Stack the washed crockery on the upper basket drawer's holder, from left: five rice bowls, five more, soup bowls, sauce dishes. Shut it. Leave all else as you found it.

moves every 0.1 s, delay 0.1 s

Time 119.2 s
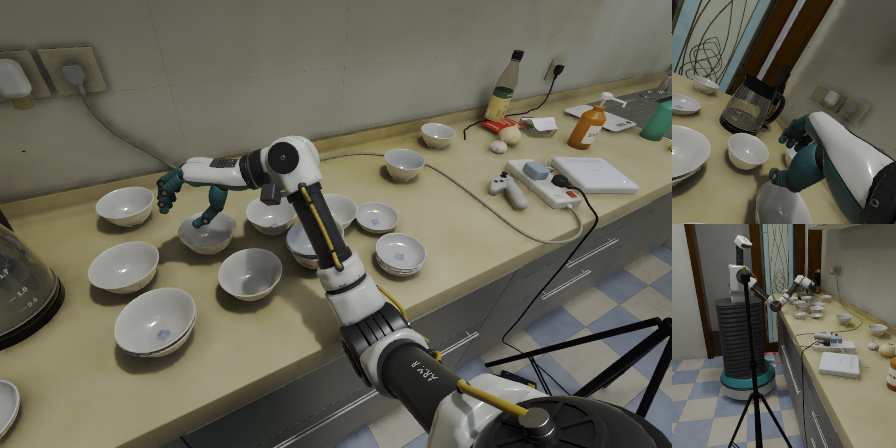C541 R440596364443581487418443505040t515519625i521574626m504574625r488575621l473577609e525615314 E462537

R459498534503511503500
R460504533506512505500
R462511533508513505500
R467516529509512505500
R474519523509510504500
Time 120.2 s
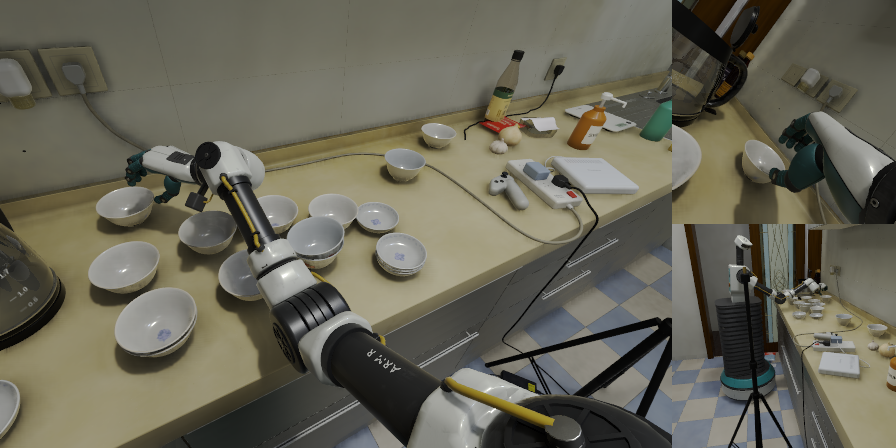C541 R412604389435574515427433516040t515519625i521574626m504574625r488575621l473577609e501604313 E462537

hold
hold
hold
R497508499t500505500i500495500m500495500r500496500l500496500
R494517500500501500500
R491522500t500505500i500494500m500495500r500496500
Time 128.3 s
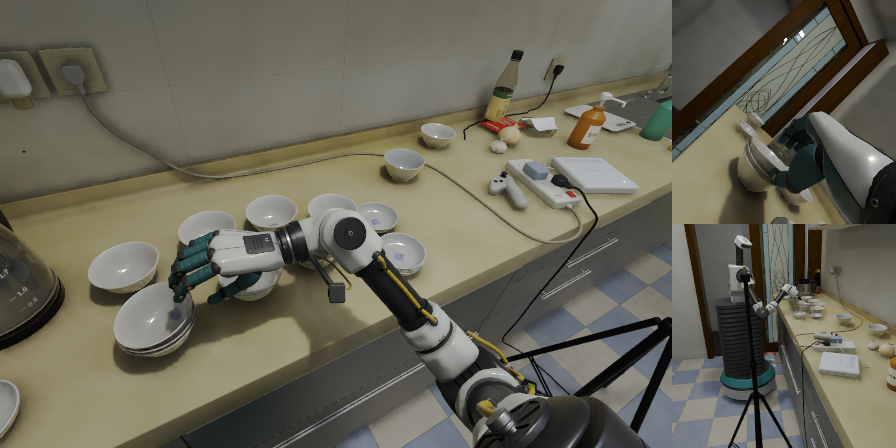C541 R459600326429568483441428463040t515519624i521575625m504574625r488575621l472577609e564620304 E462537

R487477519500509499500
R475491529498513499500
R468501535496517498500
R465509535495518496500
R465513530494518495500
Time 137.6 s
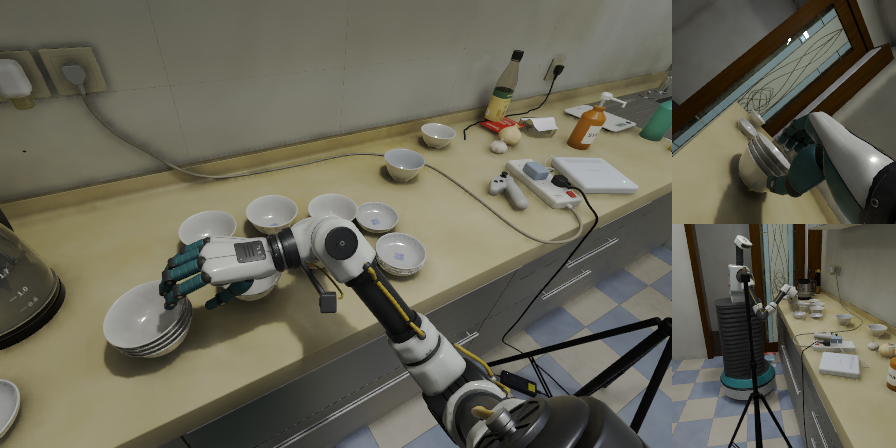C541 R456605324428568486442429460051t515508624i521575626m504574625r488575622l472577609e558625299 E462537

R506464507499503500500
R503474521497508498500t500504500
R502485535494513497500
R504492543493516497500
R507495545494518497500
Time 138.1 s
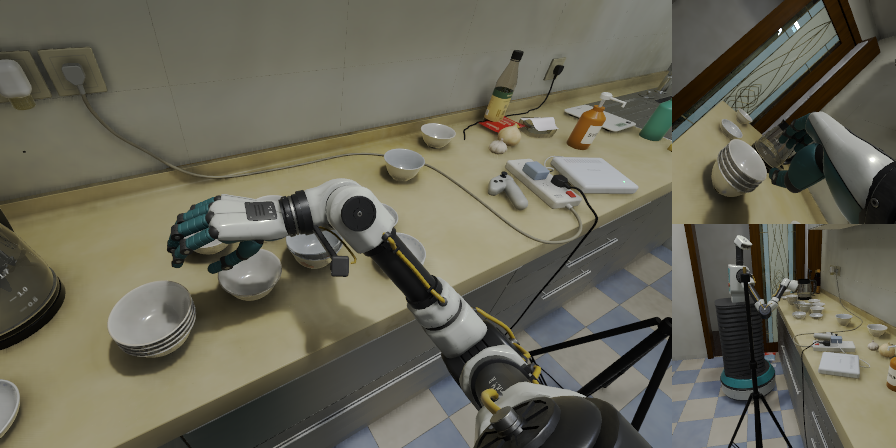C541 R459591333428569490436429470040t515519624i521575626m504574625r488575622l472577609e564616309 E462537

R509497545495519497500
R511498544496519497500
R514499545496519498500
R516499545496519498500
R518499545497520498500
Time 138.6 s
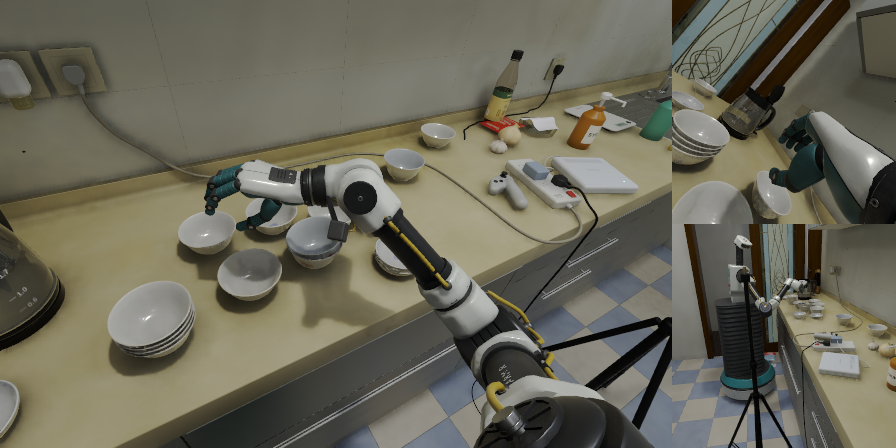C541 R465591358431572506428431499040t515519624i521575626m504574625r488575622l472577609e569611312 E462537

R520498544498520498500
R522499543498520498500
R525498542499520499500
R526498539500519499500
R529498538501520499500
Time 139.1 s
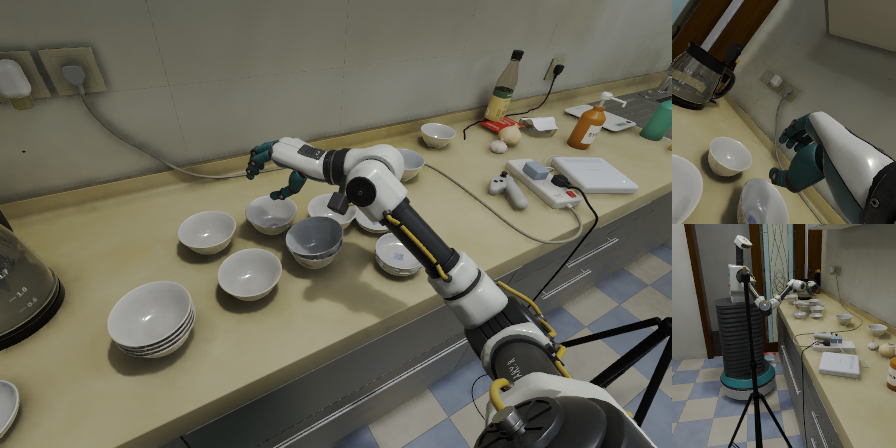C541 R478591385440575528432434531040t515519624i521575626m504574625r488575622l472577609e573606314 E462537

R530497537501520499500
R532497536501520500500
R533496535502520500500
R534497533503520499500
R535497531503520499500
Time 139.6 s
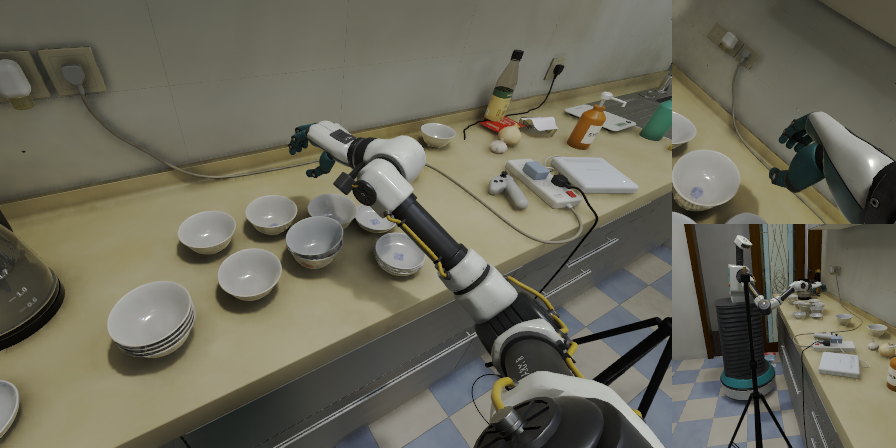C541 R493590404452575546444434550040t515519624i521575626m504574625r488575622l472577609e575605313 E462537

R537498530503520499500
R538499529503520500500
R539500528502520500500
R539502526502520500500
R541505526501520500500
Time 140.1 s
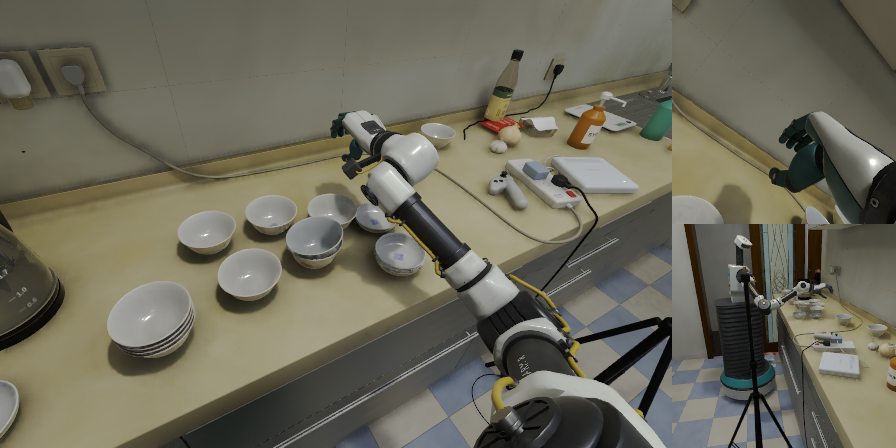C541 R513590421471573562464432564040t515519624i521575626m504574625r488575622l472577609e575604314 E462537

R541508525500520501500
R542512525499520502500
R541516524497519502500
R532514518497514502500
R515507507498507501500
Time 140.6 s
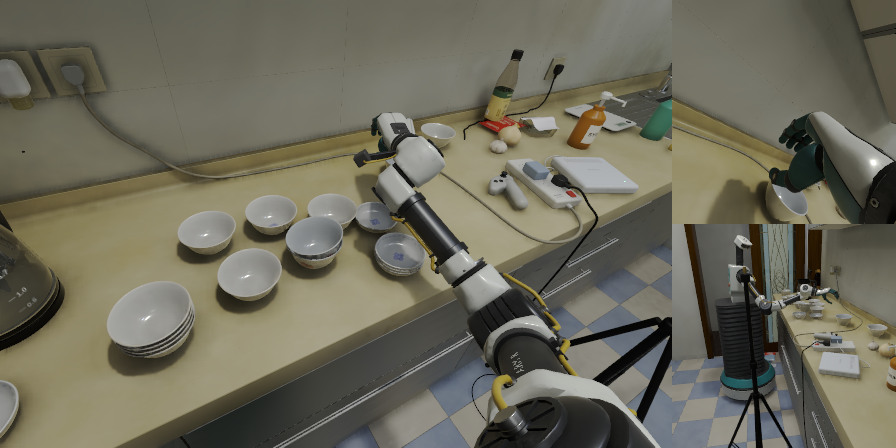C541 R536595435492574567490432573040t515519624i521575626m504574625r488575622l472577609e572605315 E462537

R504501500
hold
hold
hold
hold
B500496500
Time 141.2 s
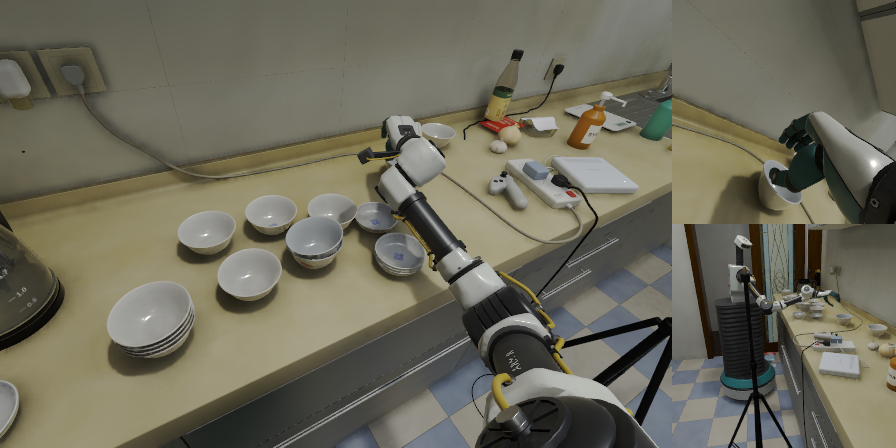C541 R540598437495575566495434575040t515519624i521575626m504574625r488575622l472577609e570605316 E462537

B501489500
B501481501
B502474501
B502467501
B502461500
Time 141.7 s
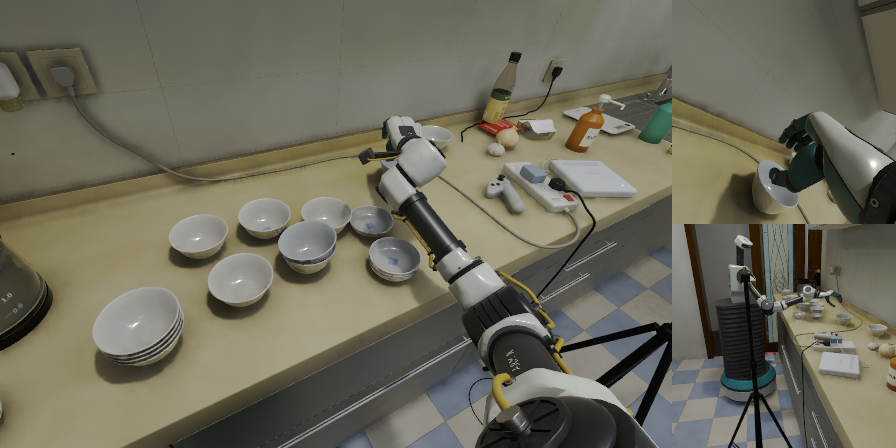C541 R541598438496575566495434575040t515519624i521575626m504574625r488575622l472577609e571605317 E462537

B503455501
B503451501
B503448501
B503447501
B503446501
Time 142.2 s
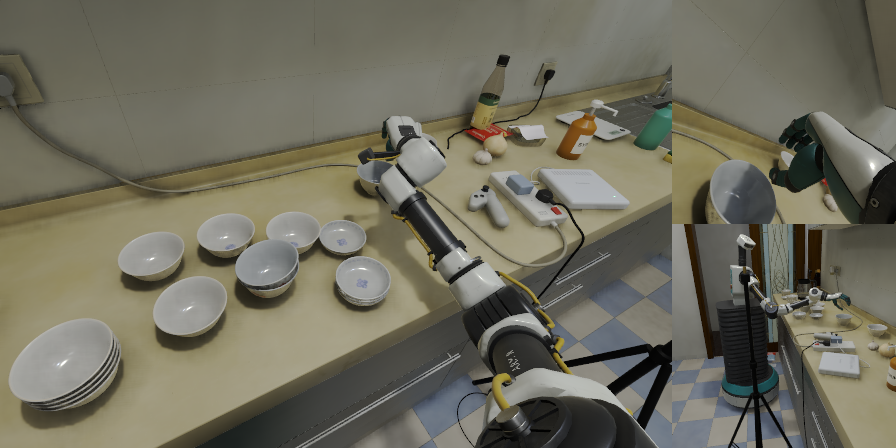C541 R540598437496575566495434575040t515519624i521575626m504574625r488575622l472577609e571605316 E462537

B503446501
B503449501
B503452501
B503456501
B503461501
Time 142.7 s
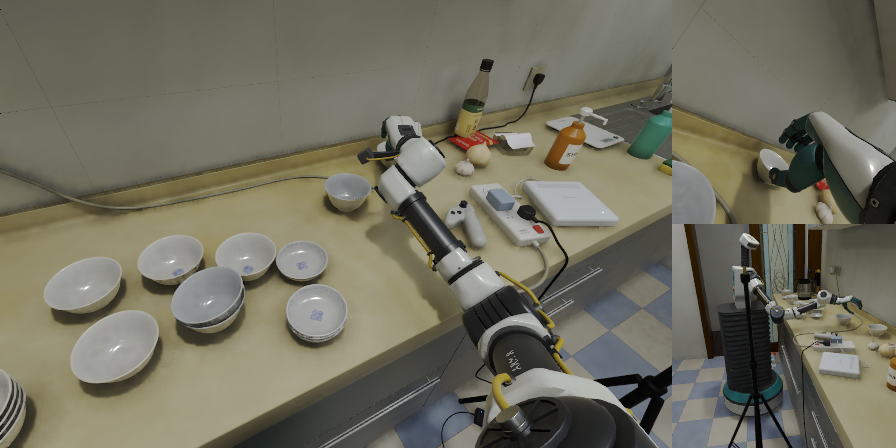C541 R540598437495575566495434575040t515519624i521575626m504574625r488575622l472577609e570605315 E462537

B502467501
B501474501
B501482500
B501490500
hold
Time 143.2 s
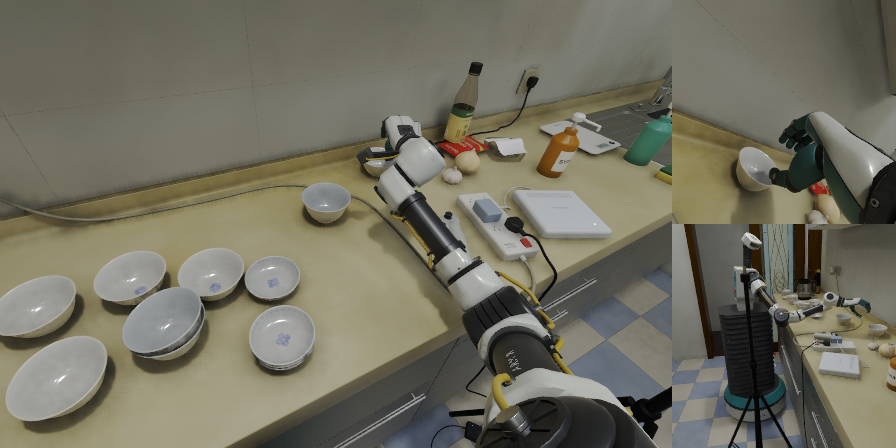C541 R539598437495575566495434575040t515519624i521575626m504574625r488575622l472577609e570605315 E462537

hold
hold
hold
hold
R500512503t500505500i500494500m500495500r500495500l500496500
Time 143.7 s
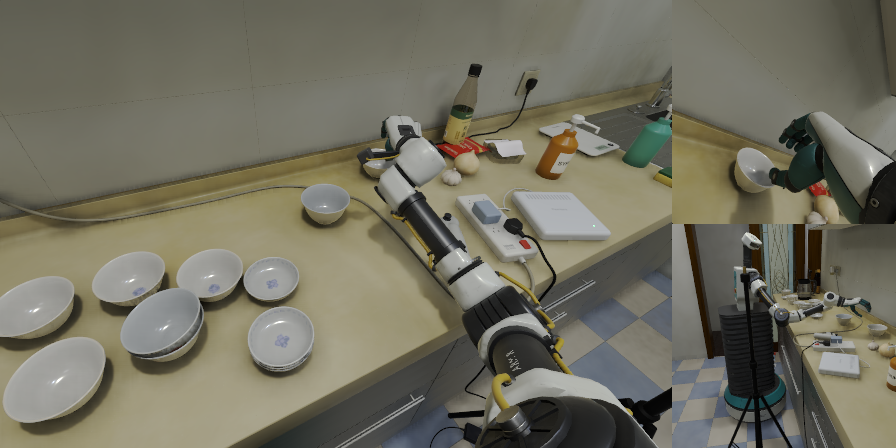C541 R540597437496575566495434575040t515519624i521575626m504574625r488575622l472577609e571605316 E462537

R498525506
R497533507t500505500i500494500m500495500r500495500l500495500
R497532507501500500500t500504500i500494500m500495500r500495500l500495500
R498528507t500504500i500494500m500495500r500495500l500495500
R499524506t500504500i500494500m500495500r500495500l500495500
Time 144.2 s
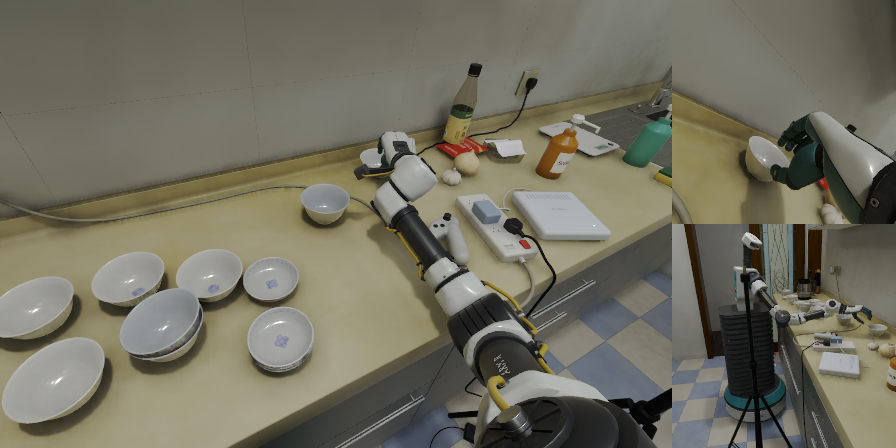C541 R539610440496575566495434575028t515525624i521567626m504568625r488569622l472571609e565609315 E462537

R500517504t500505500i500494500m500495500r500495500l500495500
R499512502t500505500i500494500m500495500r500495500l500494500
R499505500t500505500i500494500m500495500r500495500l500494500
Rt500505500i500494500m500495500r500495500l500494500
Rt500505500i500497500m500495500r500495500l501494500
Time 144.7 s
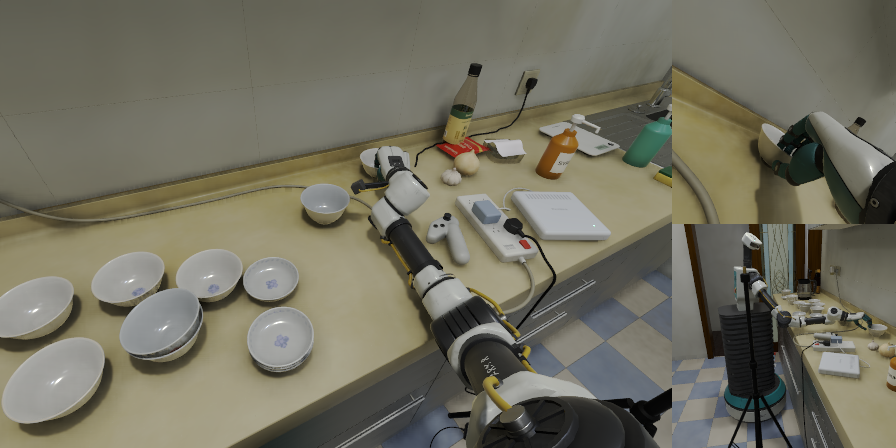C541 R539620443496574567495433574012t515531625i521558626m504560625r488560622l472563609e560611315 E462537

Rt500505500i500499499m500495500r500494500l501494500
Rt500505500m500495500r500494500l500494500
R500498499t500505500m500495500
Rt500508498i500495499m500499499r500498499l500496500
Rt502522490i499486495m500496497r500496498
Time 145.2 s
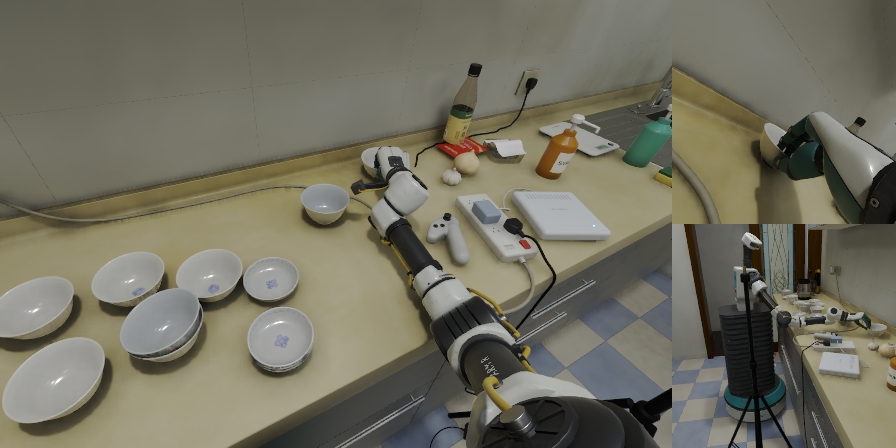C541 R539620443496574567495433574001t516538625i521557625m504552626r487553622l472553610e560611316 E462537

Rt504534481i498478490m501492494r501495498
Rt504536479i498477489m501491495r501494497
Ri498476488m501490495l500498500
R500496498
R500493498
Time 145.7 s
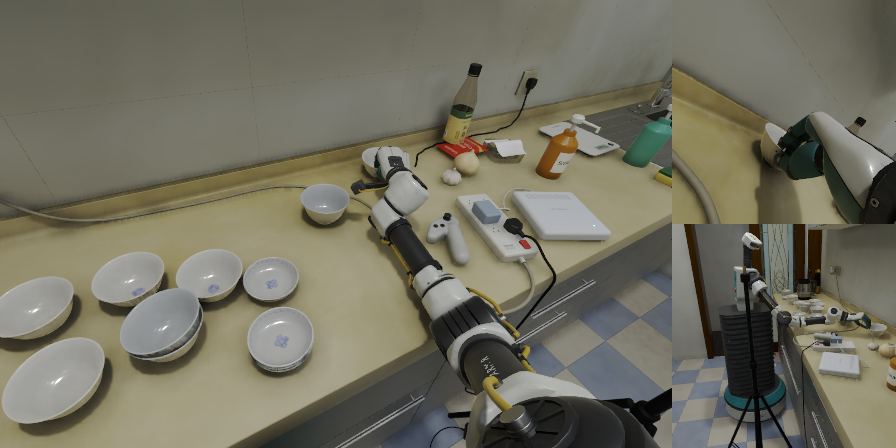C541 R539620443496574567495433574000t517541623i521555626m504551624r487552621l472550610e560611315 E462537

R500488498i499475488m500491495
R500479498
R499472498
R493467495501497501500
R486466491500493501500t501533482i499473487m502492496
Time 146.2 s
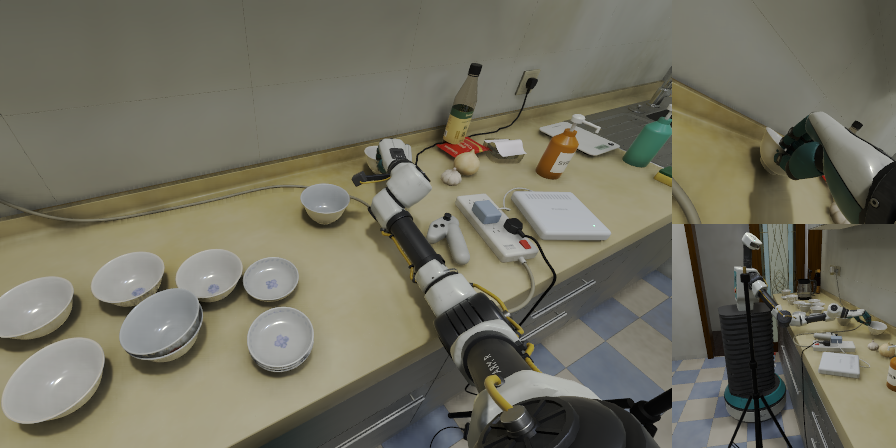C541 R539612443495574567495433574000t517542623i520556626m503551624r487552621l472549610e562609317 E462537

R477467485500488502500
R469470481500485502500
R465476477500483502500
R464480474500482501500
R464485472501482501500
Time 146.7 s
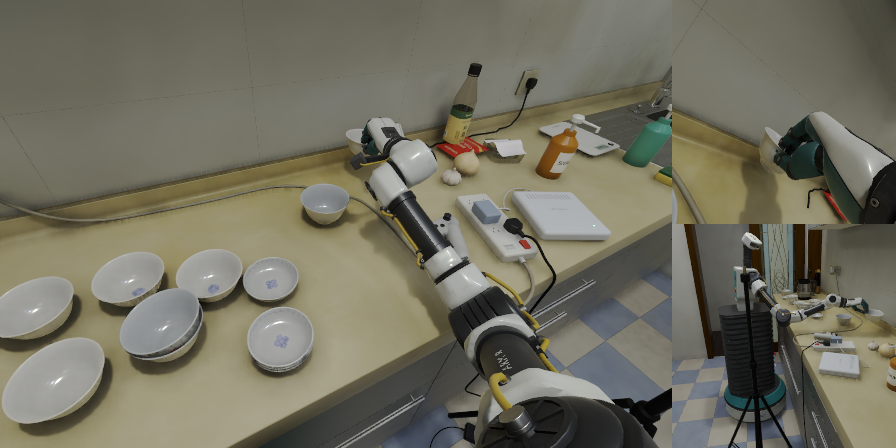C541 R526598436479574564482433572000t517541624i521555626m505551624r487552621l472549610e566606317 E462537

R464488471501482501500
R464491468500482501500
R465493466500482501500
R466495464501482501500
R466497463501482502500t500534481i498474486
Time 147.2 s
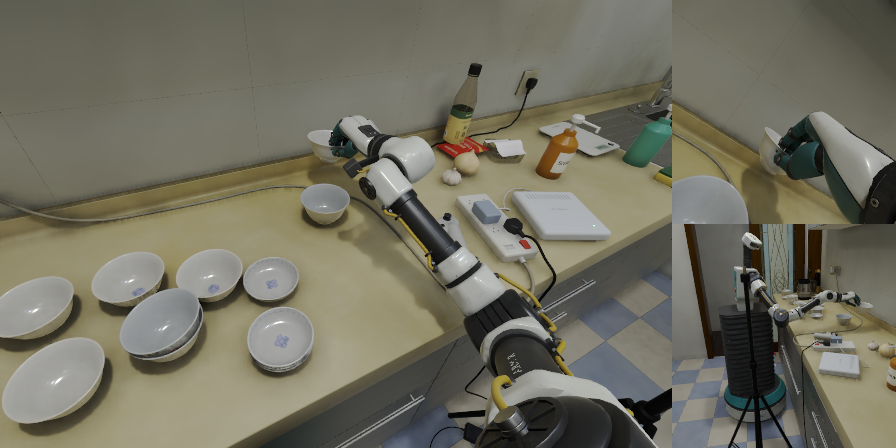C541 R504593419458573553459432561000t517541624i521555626m505551624r487552621l472549610e573606314 E462537

R468498462501482502500
R470500461501483501500
R472502460501483501500
R475503463501485502500
R485501476500490501500
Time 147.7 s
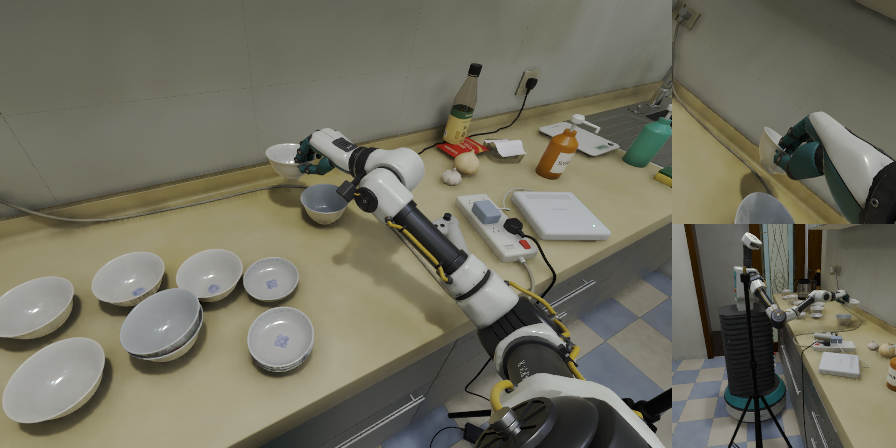C541 R489594401444572541445430546000t517541624i521555626m505551624r487552621l472549610e576606312 E462537

R494499490
hold
R500499499500500501500
hold
Rt499534481m500493496
